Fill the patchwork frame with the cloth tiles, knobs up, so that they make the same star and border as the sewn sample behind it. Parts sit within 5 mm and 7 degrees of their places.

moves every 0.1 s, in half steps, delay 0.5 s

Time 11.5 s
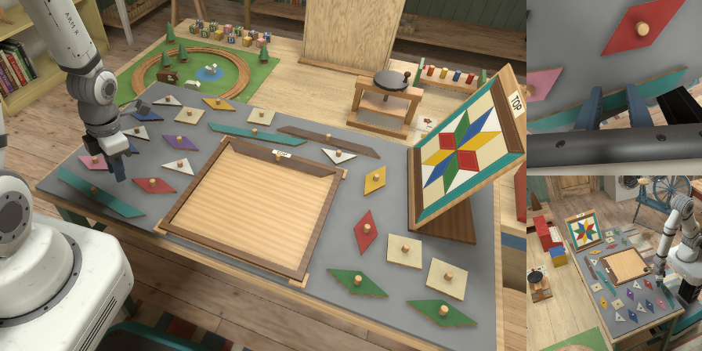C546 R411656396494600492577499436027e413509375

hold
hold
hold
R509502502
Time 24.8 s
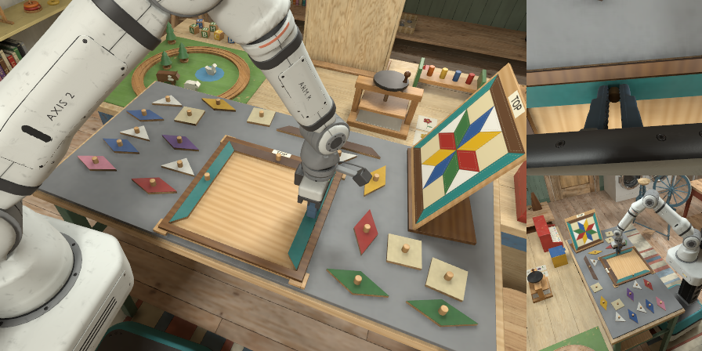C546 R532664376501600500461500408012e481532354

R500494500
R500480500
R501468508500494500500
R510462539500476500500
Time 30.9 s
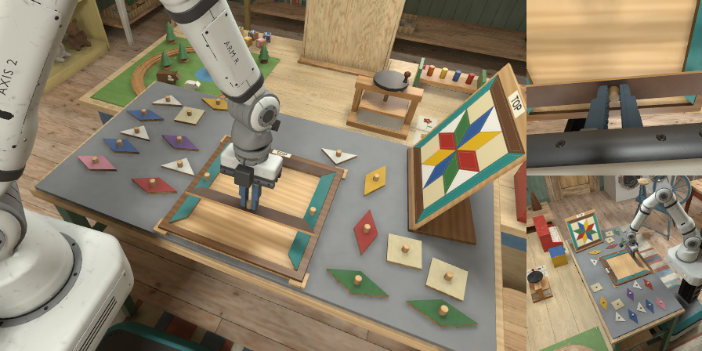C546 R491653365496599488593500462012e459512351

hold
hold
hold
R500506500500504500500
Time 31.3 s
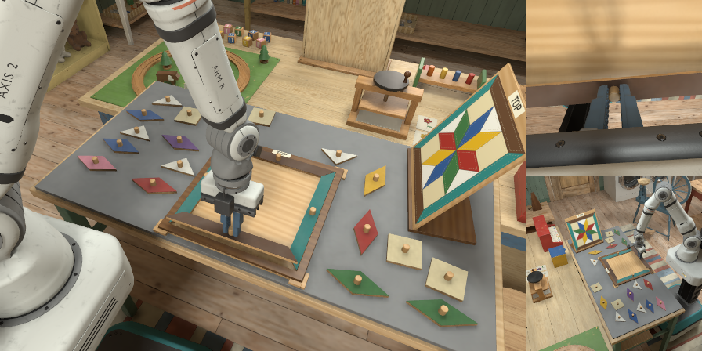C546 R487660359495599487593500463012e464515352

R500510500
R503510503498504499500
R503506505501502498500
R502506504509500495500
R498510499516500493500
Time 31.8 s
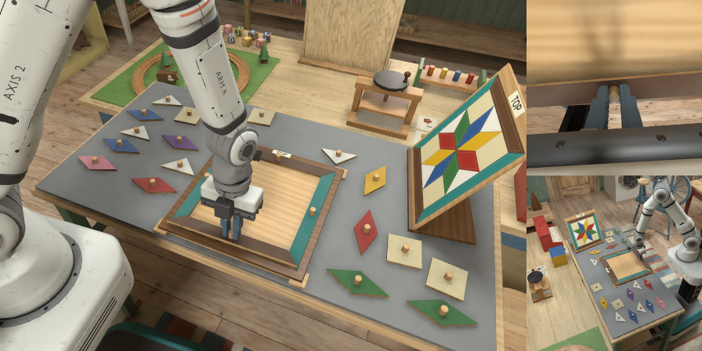C546 R487661359495599487593500463012e464516353

R497512495519500492500
R498510493515500494500
R501506496509500495500
hold
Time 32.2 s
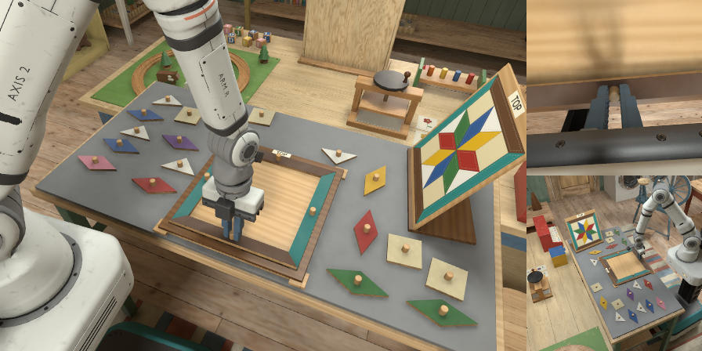C546 R487662360496599489592499460012e465517353

R500502500
hold
hold
R500502500500500500515
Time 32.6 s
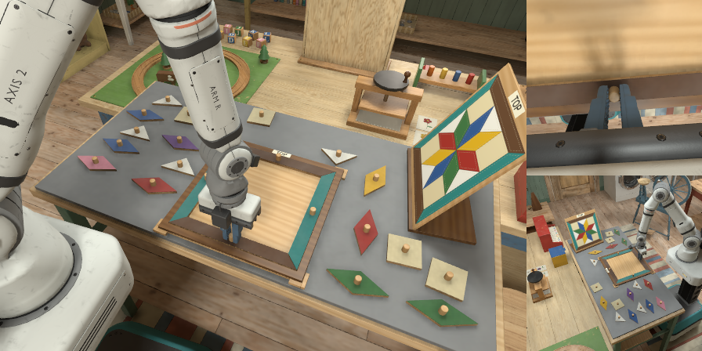C546 R487664359501600500592499460012e466516350

R500500500
R500498500
R500494500
R500480500
R508466499
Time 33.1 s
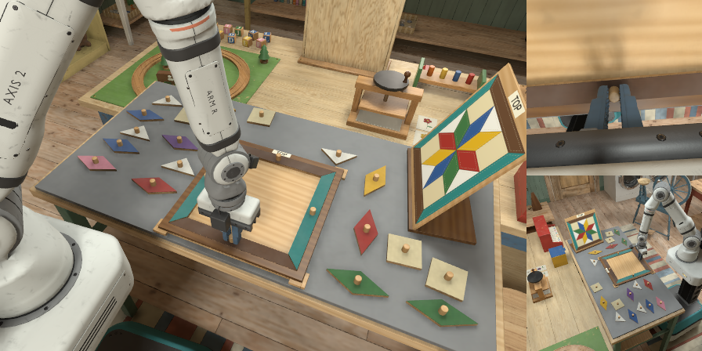C546 R487664359501600500592499460012e466516349

R545462495
R587468494
R622482493499502502500
R633496492
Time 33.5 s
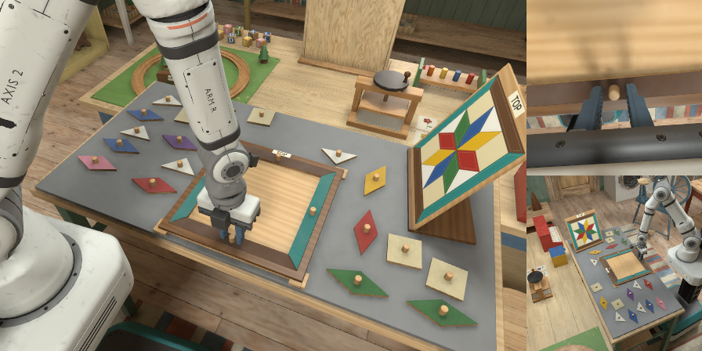C546 R487661359501600500592499460027e464515349

R637502490500502500500
R637504490501504498500
R638502491
R637502493
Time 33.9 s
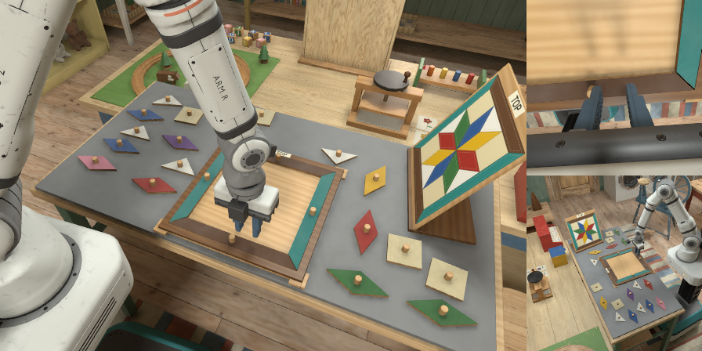C546 R502655358501600500592499460027e465513344

R638502491500502500500
R637502490500504500500
R634502490
R630504492
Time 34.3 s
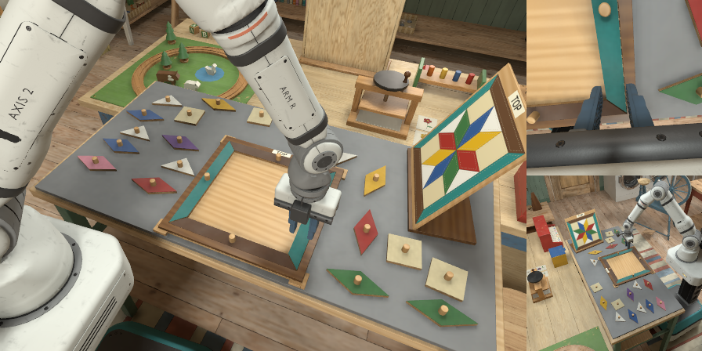C546 R533655356500600500591500458027e477522341

R613506494500502497500
R591510496
R557514497
R530518498
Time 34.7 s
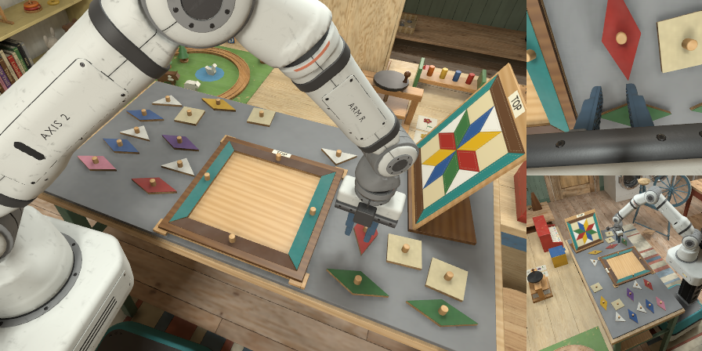C546 R561654354500600500590500456027e489536339

R511514499
hold
hold
hold
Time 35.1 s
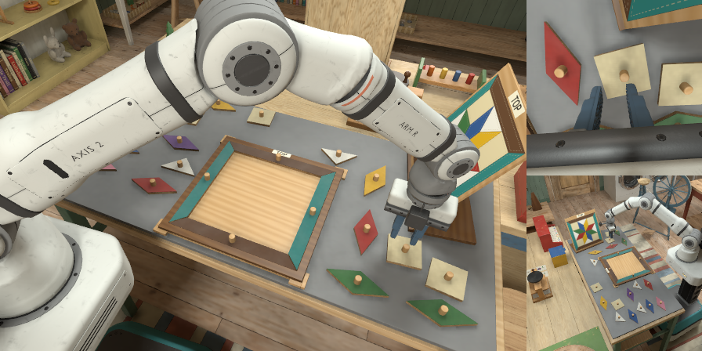C546 R576656353500600500590500455027e498550339

R500516500500500500497
R500528500
R499534502500500500497
R499528502500500500497
R500522500
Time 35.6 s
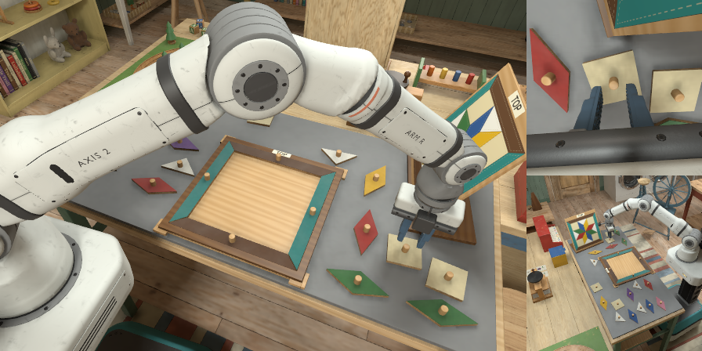C546 R578657353501600500590499455027e499552339

R500516500500500500497
R500512500
R500506500500500500497
hold
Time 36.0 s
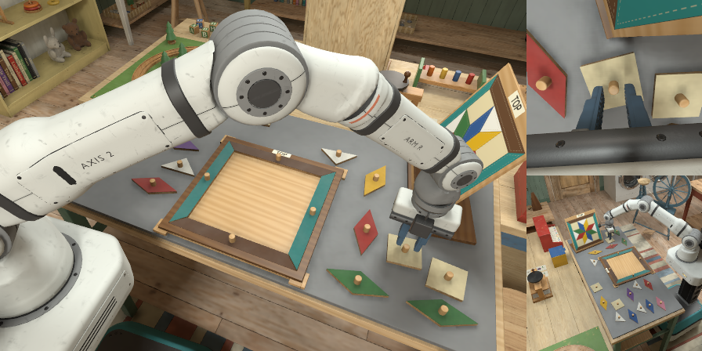C546 R577663353501600500590499455021e500555339

R500502500500500500497
hold
R500502500500500500497
hold
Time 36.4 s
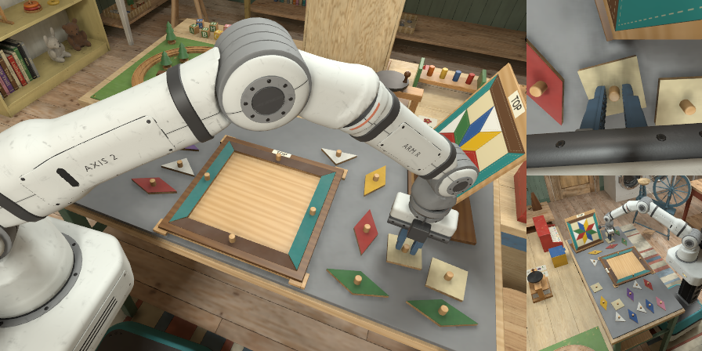C546 R577665353501600500590499455015e501557339

R500490500500500500493
R500472500500500500494
R483450502500500500494
R452438508500502500500
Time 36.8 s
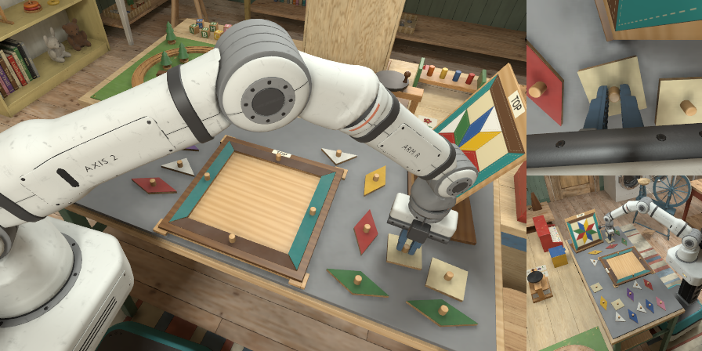C546 R578665353501600500590499455013e501557339

R420442525500504500500
R397468551500506500500
R391492574499506502500
R394502589499506502500
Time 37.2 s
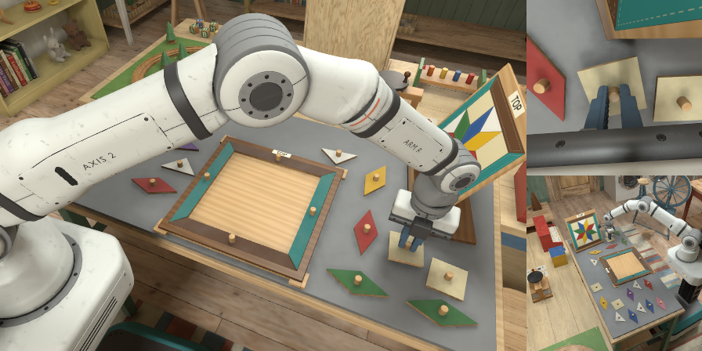C546 R577660353501600500590499455012e499553339

R404502600500506503500
R409502606502508501500
R418504611502508501500
R422504612500506500500
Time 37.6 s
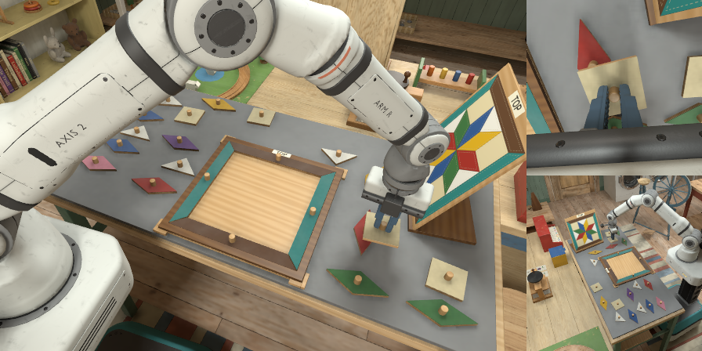C546 R558652362501600499588499452012e488536344

R434512601500506500500
R447528581
R467542553502502501500
R485542524
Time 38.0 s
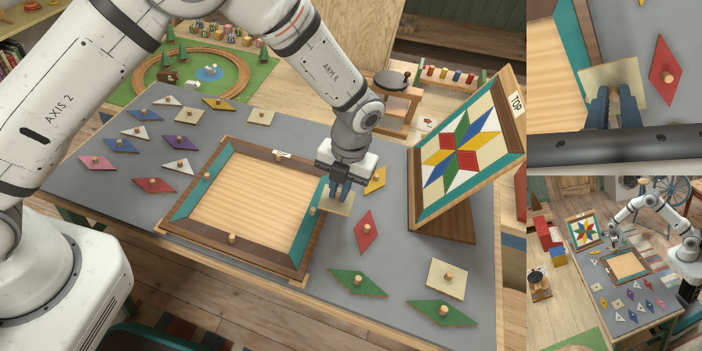C546 R538652386501600500585499447012e479530355

R496532505
hold
hold
hold
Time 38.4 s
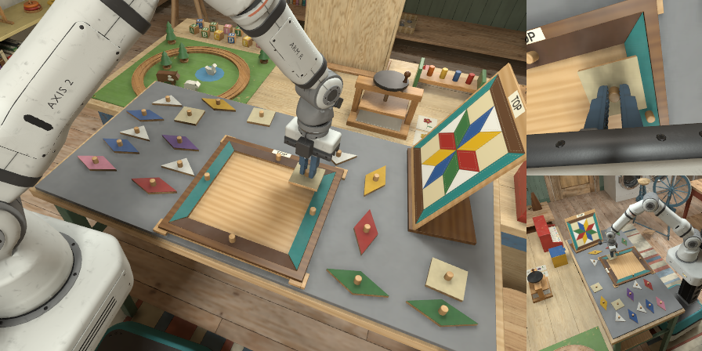C546 R528657400501600499584499445012e475532366

R500506500
R500510500
R500514500
R500514500
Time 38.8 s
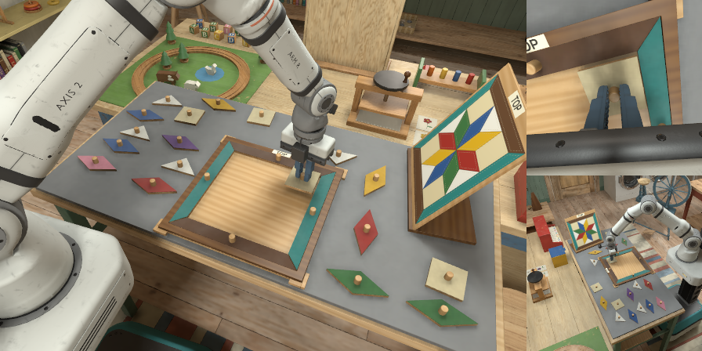C546 R528661401501600500584499445012e476534367

R503512500
R506510502
R504506501
hold
hold
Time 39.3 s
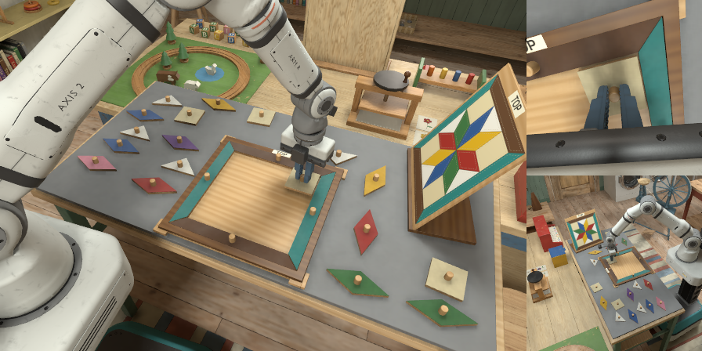C546 R528663401500600500584500445012e477535367

R500500500500500500515
hold
R500498500
R500494500
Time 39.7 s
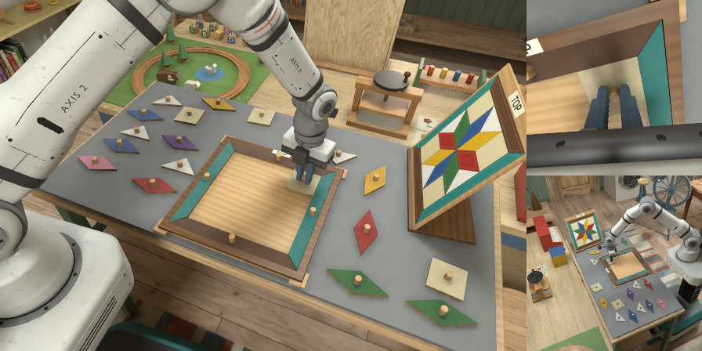C546 R529664401501600500584499445012e477536368

R500480500
R498468506500498500500
R485462537500496500500
R471466574500492500500
R461480605500490500500
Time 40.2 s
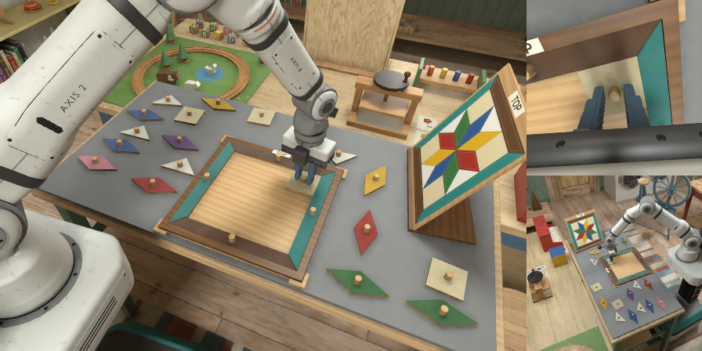C546 R529663401501600500584499445027e477536367

R458494618500486500500
R455502623500484500500
R453504624500482500500
R453502624500484500500
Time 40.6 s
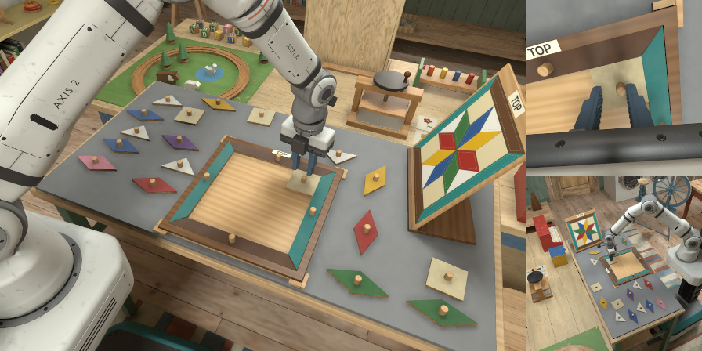C546 R525655411501600500586499449027e473533369

R455502623502484501500
R456502618502484501500
R458504613503486500500
R463506596501490498500
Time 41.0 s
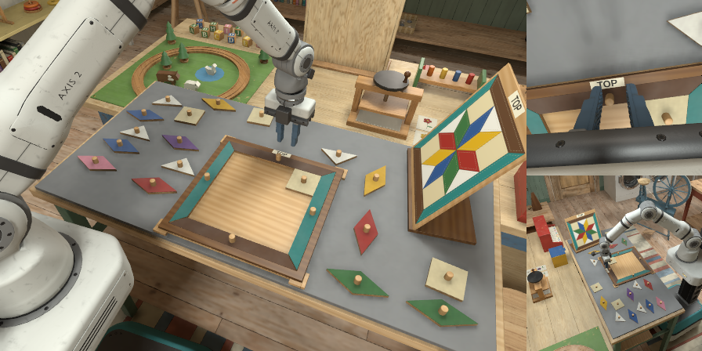C546 R517655433501600499590499457027e467538382

R470510579500492500500
R483514550502494501500
R491518527
R497514507
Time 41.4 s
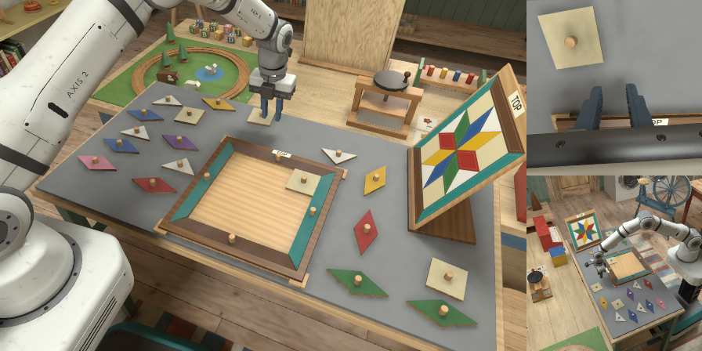C546 R507655459501600500595499468027e461547394

hold
hold
hold
hold
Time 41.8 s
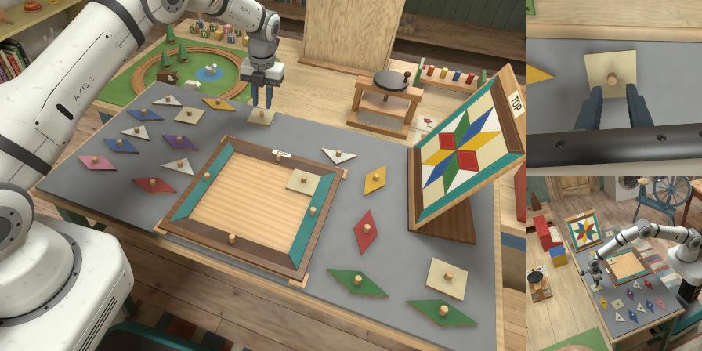C546 R503657469500600500596500471027e459555400

hold
R502514501500500500497
R502526501
R502532501
R500526500500500500497
R500522500
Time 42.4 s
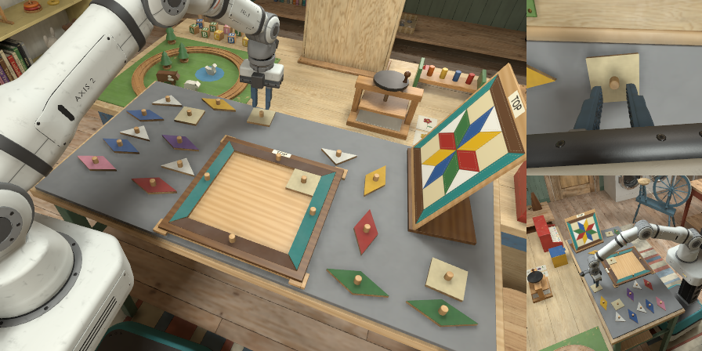C546 R503658469500600500596500471027e459555400

R500518500500500500497
R500512500
R498506499501500498497
hold
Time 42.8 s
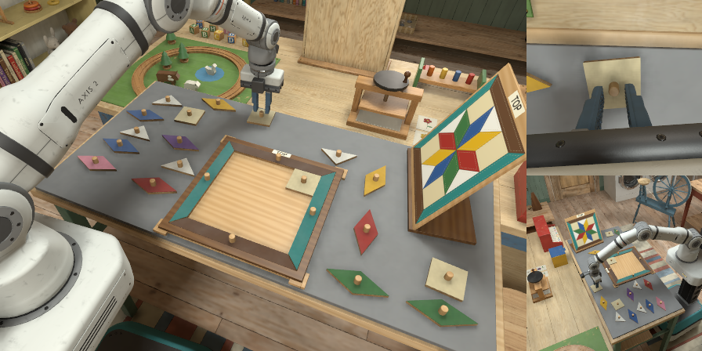C546 R504663469500600500596500471022e460559401

R500500500500500500497
hold
R502502501500500500497
R500502500
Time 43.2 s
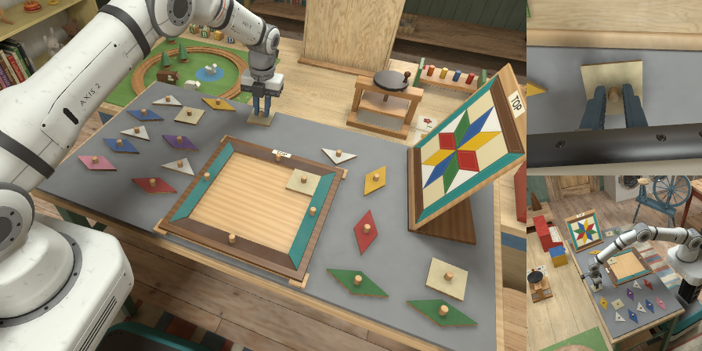C546 R503665469500600500596500471016e460560402

R500492500500500500493
R500472500500500500494
R496452486500500500494
R487436459500502500500
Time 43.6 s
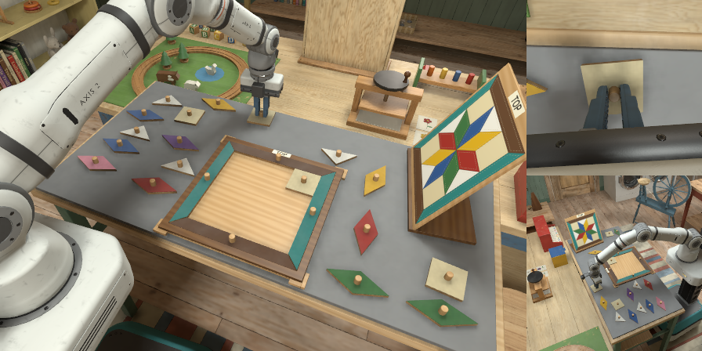C546 R504665469501600500596500471013e460560402

R479442424500504500500
R473466393500506500500
R467492375499508502500
R466502370499510502500
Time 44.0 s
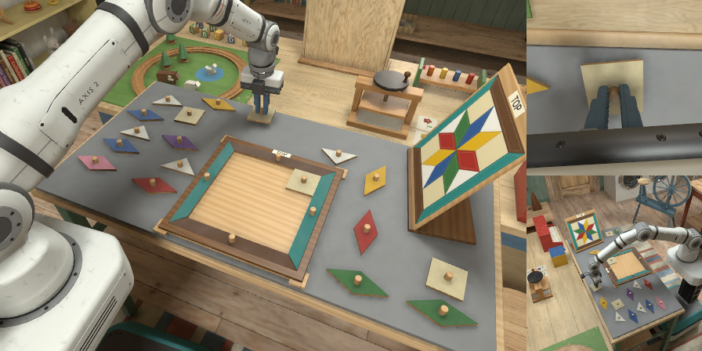C546 R503660468501600500596499471012e459556400

R465502371497510500500
R465504374497510500500
R470514391
R477530414500506500500
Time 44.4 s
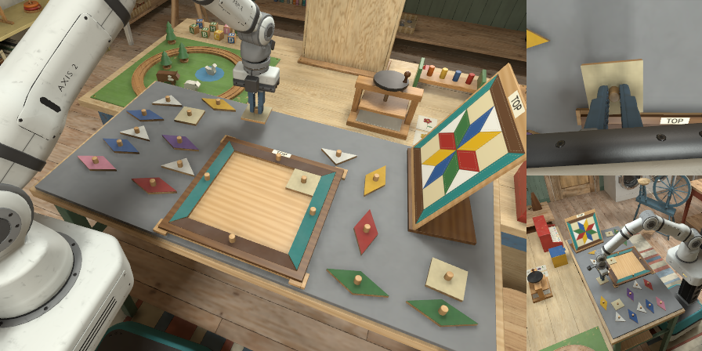C546 R498652449501600501595500467012e456537389

R486542447
R493542477
R499530494
hold
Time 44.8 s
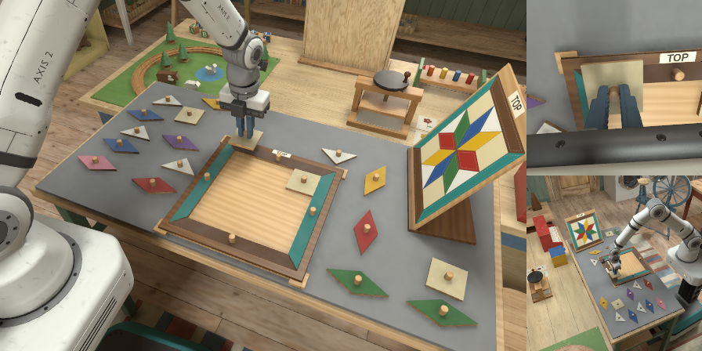C546 R492653424501600500592500462012e454524378

R500504500
hold
hold
R500506500
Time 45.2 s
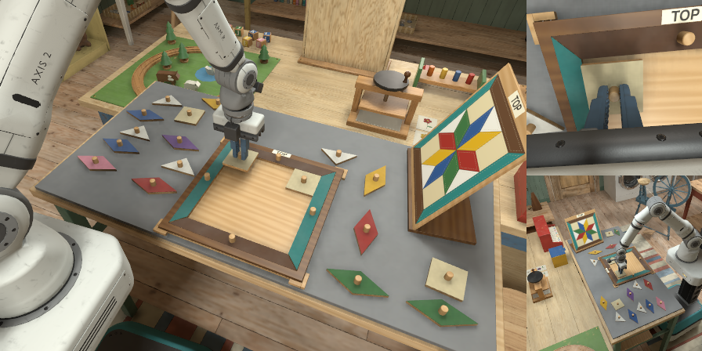C546 R490661417501600500592500460012e456526378

R500510500
R502514501
R499514502
R497512503
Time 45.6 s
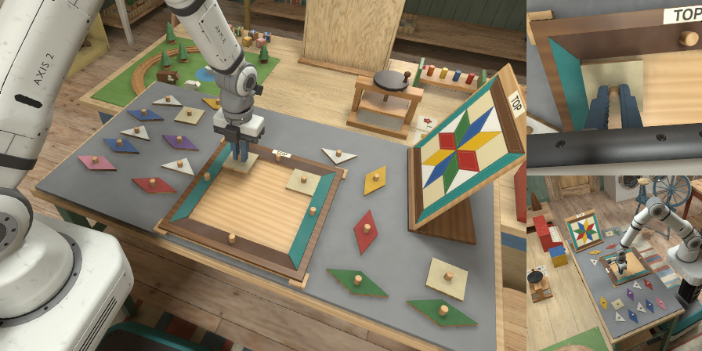C546 R490661417501600500592499460012e456526378

R496510505
R497506503
hold
hold
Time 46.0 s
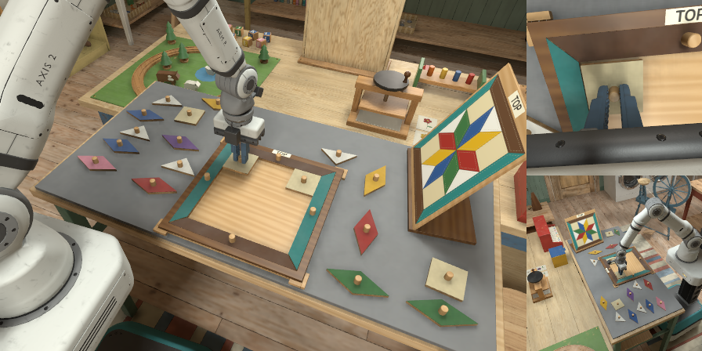C546 R490663418501600500592500460012e457527379

R500500500499500502515
hold
R500498500
R500494497
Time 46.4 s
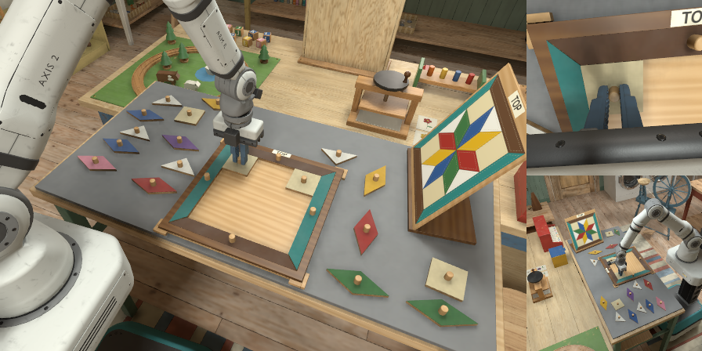C546 R489664418501600500592499460012e457528380

R501478498
R510464500500498500500
R546460507501496498500
R589468511500494500500
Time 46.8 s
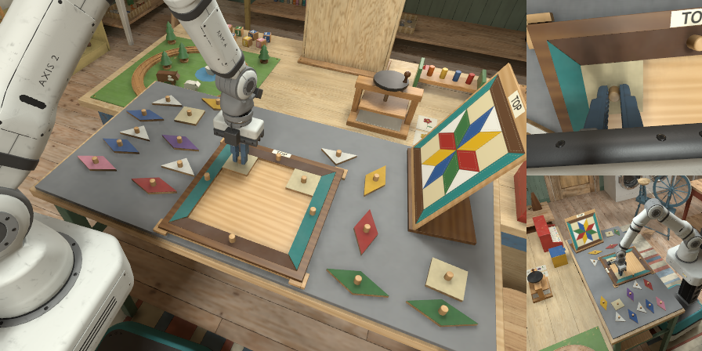C546 R489664418500600500592500460022e457528380

R624484515500492500500
R637496515500488500500
R638502517500486500500
R640502518500486500500
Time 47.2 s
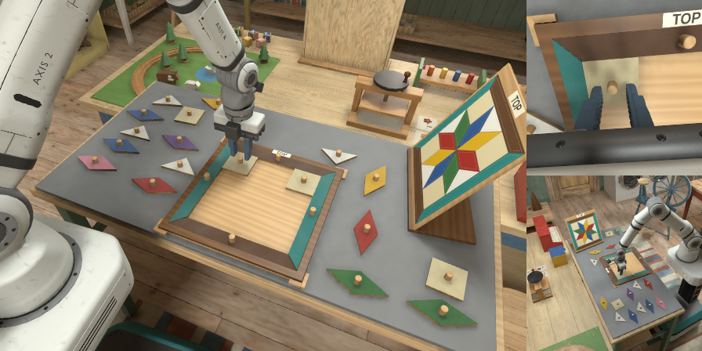C546 R495656419501600500592499462027e456525377

R638504517501488498500
R634504516501490498500
R616506512501492498500
R594510511500494497500
